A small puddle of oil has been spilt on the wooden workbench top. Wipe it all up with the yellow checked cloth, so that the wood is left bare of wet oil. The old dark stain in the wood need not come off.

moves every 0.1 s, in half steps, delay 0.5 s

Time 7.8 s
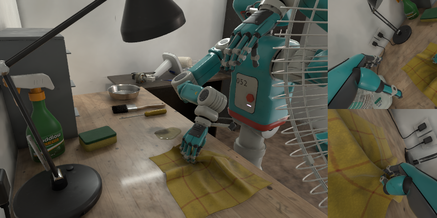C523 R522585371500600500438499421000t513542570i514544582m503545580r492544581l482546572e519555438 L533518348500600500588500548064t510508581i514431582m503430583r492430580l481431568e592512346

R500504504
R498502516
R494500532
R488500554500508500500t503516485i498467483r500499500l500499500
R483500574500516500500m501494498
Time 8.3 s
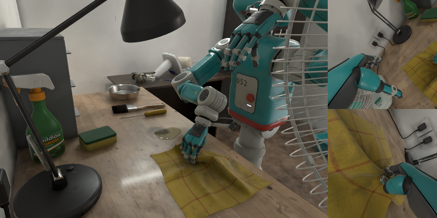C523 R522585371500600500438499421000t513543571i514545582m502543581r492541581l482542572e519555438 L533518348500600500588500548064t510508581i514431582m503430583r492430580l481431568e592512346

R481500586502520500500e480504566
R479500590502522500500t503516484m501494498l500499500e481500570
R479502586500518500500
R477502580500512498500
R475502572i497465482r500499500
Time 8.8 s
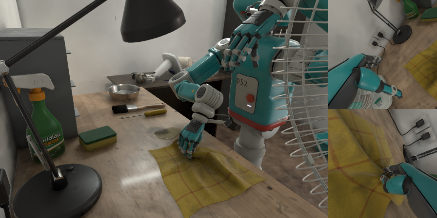C523 R520585376500600499437499422000t513544571i514547583m502542580r492540581l482542572e517556443 L533518348500600500588500548064t510508581i514431582m503430583r492430580l481431568e592512346

R475502568502502500500
R476502566
R476502564
R476502564
R474502564
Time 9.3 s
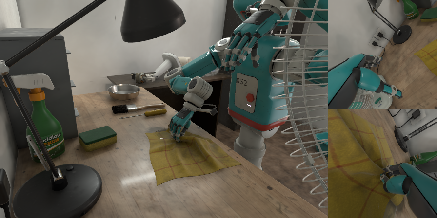C523 R514585399500600499425499434000t514544571i515547583m502541580r492540581l482540572e513556461 L533518348500600500588500548064t510508581i514431582m503430583r492430580l481431568e592512346

R468502564
R458502562
R442502534
R428502497e486486486
R430502463
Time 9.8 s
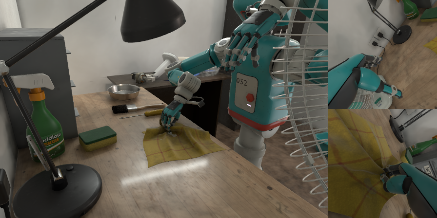C523 R507585415499600499425499434000t514544571i515547583m502541580r492539581l482540572e513553479 L533518348500600500588500548064t510508581i514431582m503430583r492430580l481431568e592512346

R444502444
R488502442
R534502450
R568502475
R584502503
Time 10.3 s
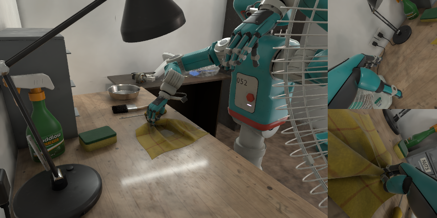C523 R493585421500600500425500434000t514544571i515547583m502540580r492539581l482540572e514547488 L533518348500600500588500548064t510508581i514431582m503430583r492430580l481431568e592512346

R588502527
R582502545
R562502560
R537502570
R492502558t503516483
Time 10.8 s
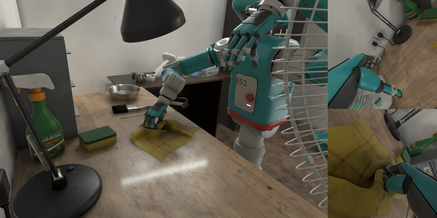C523 R496585411499600500425499434000t514544571i515548583m502540580r492539581l482540572e511550477 L533518348500600500588500548064t510508581i514431582m503430583r492430580l481431568e592512346

R448502536
R422502509
R416502485e482490478
R422502463e474500454
R432502447
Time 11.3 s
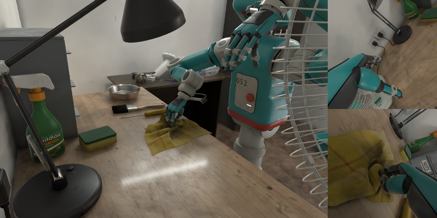C523 R511585423499600499425499434000t514544571i515548583m502540580r492539581l482540572e516551488 L533518348500600500588500548064t510508581i514431582m503430583r492430580l481431568e593512346

R460502434
R491502428
R532502442
R568502465
R586502493
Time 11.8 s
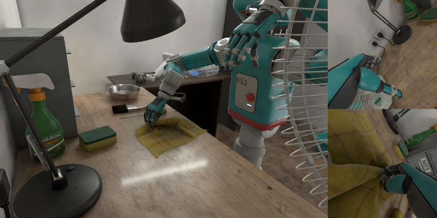C523 R492585421500600500425500434000t514544571i515547583m503540580r492539581l482540572e514546488 L533518348500600500588500548064t510508581i514431582m503430583r492430580l481431568e592512346

R590502515
R586502533
R576502547e510504530
R540502554
R496502556
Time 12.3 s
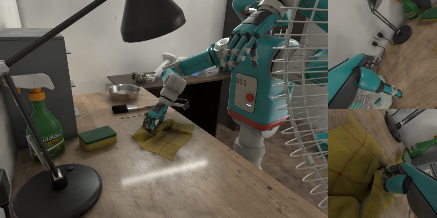C523 R497585407499600500425499434000t514545571i515548583m502540580r492539581l482540572e511551474 L533518348500600500588500548064t510508581i514431582m503430583r492430580l481431568e592512346

R456502532
R430502501
R418502475
R422502459
R438502444
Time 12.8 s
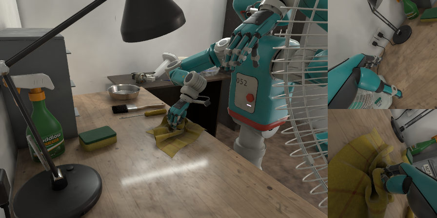C523 R513585416499600499425499434000t514545571i515548583m503540580r492539581l482540572e513552480 L533518348500600500588500548064t510508581i514431582m503430583r492430580l481431568e593512346

R459502432
R499502432
R540502442
R570500469e502510466
R586502495e504512486
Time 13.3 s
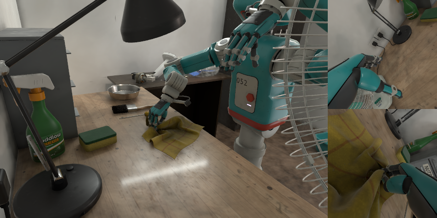C523 R495585413500600500425500434000t514545571i515547583m503539580r492539581l482540572e512549481 L533518348500600500588500548064t510508581i514431582m503430583r492430580l481431568e592512346

R590502519
R586502535
R568502553
R542502562
R494502548
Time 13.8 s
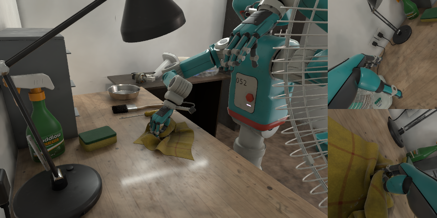C523 R501585400499600500425499434000t514545571i515548583m503539580r492539581l482540572e510552466 L533518348500600500588500548064t510508581i514431582m503430583r492430580l481431568e592512346

R446502524
R422502497
R418502475
R424502455e484486458
R436500442
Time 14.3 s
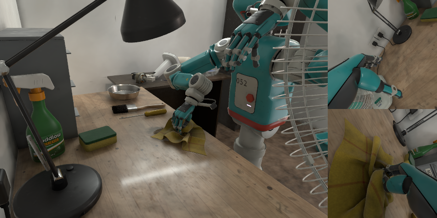C523 R516585411499600499425499434000t514545571i515548583m503539580r492539581l482540572e513555473 L533518348500600500588500548064t510508581i514431582m503430583r492430580l481431568e592512346

R469500430
R503500420
R535498416
R557496414
R567496414500498500500
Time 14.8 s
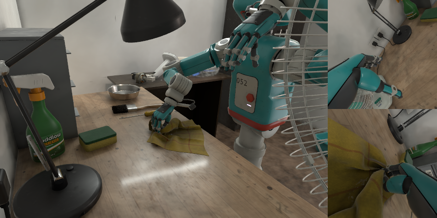C523 R500585407500600500425500434000t514545571i515547583m503539580r492539581l482540572e511551473 L533518348500600500588500548064t510508581i514431582m503430583r492430580l481431568e592512346

R567494414500494500500
R567494416500488500500e535490416
R567494418498482500500e537478420
R567494418498476500500e539464422
R565494420500474500500e547462424
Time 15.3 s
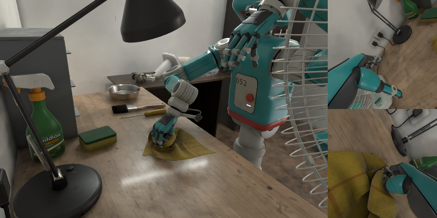C523 R503585384500600500425500434000t514545571i515548583m503539579r492539581l482540572e512552453 L533518348500600500588500548064t510508581i514431582m503430583r492430580l481431568e592512346

R555494432500478500500e550472436
R542496448498484500500
R524496472498490500500
R510498494
hold
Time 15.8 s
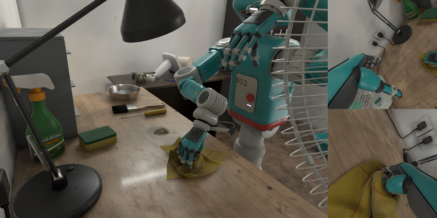C523 R521584362500600500436500423000t514545571i515548583m503539579r492539581l482540572e521548431 L533518348500600500588500548064t510508581i514431582m503430583r492430580l481431568e592512346

hold
hold
hold
hold
R502496508
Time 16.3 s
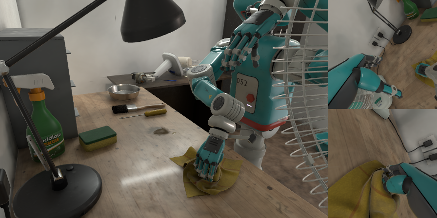C523 R528583352500600500444500417000t514545571i515548583m503539579r492539581l482540572e530544421 L533518348500600500588500548064t510508581i514431582m503430583r492430580l481431568e592512346

hold
R502498506
hold
hold
R496498530500504500500
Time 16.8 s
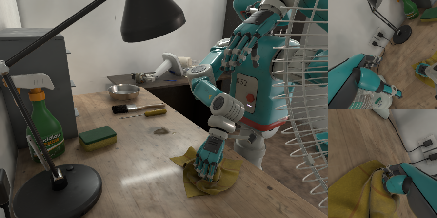C523 R528583352500600500444500417000t514545571i515548583m503539579r492539581l482540572e530544421 L533518348500600500588500548064t510508581i514431582m503430583r492430580l481431568e592512346

R490500556500508500500
R483502580500512500500
R479502594500514500500
R479504602500516500500e449510576
R479502602500516500500
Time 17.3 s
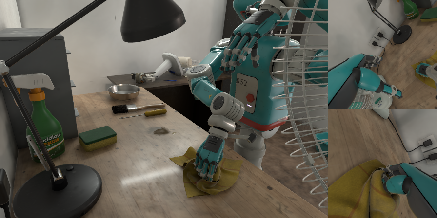C523 R528583352500600500444500417000t514545571i515548583m503539579r492539581l482540572e530544421 L533518348500600500588500548064t510508581i514431582m503430583r492430580l481431568e592512346

R479502600500514500500
R479502600500514500500
R477504600500514500500
R475502596502512500500
R473502590502508500500e489488586
